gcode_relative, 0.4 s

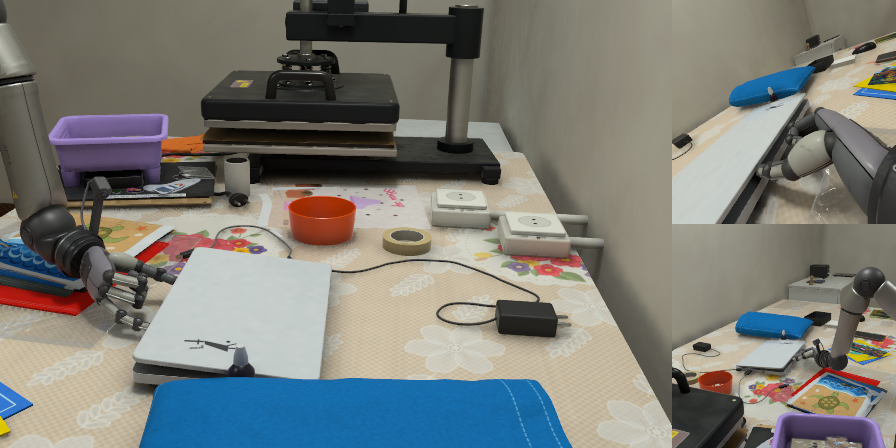R 344 -587 36, 76 -57 -32, -60 -80 1, 15, tips 13 7 106, 17 32 57, 6 37 62, -11 96 100. Camera 5 -1340 430, 59 72 -35, 78 -63 2

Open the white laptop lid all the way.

G91 G1 X0.2 Y-0.5 Z-0.4 A-2.3 B2.8 C1.1 S16.5
M100 (thumb) -0.4 -0.7 -0.1
